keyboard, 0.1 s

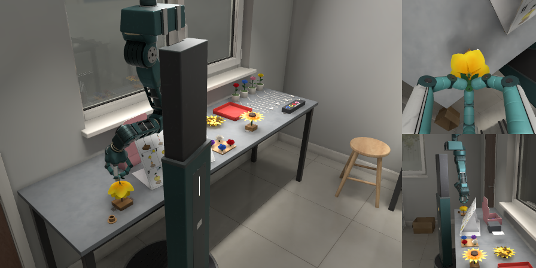R -355 848 1224, 0 100 0, 90 0 -43, 8, tips 0 -13 135, 12 7 135, -10 6 136. Base. Camera 996, 0 46 89, 100 0 0

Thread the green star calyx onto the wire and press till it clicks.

> x8
